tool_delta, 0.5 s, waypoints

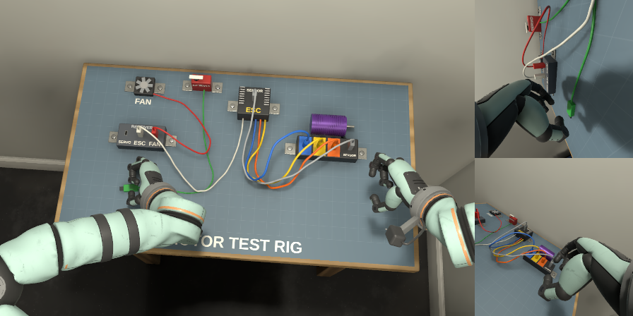R 215 820 219, -40 92 5, -1 -6 100, 16, tips 14 19 91, 14 59 92, 5 36 62. L -212 948 258, -71 71 0, -1 0 -100, 15, tips 14 -20 91, 14 -59 92, 5 -36 62. Base. Camera 979, -1 95 31, 100 1 0

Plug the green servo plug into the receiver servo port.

R500500500500500500501t500500500i500500500m500500500 L519502522494500495500t500500500i500500500m500500500 B500500500
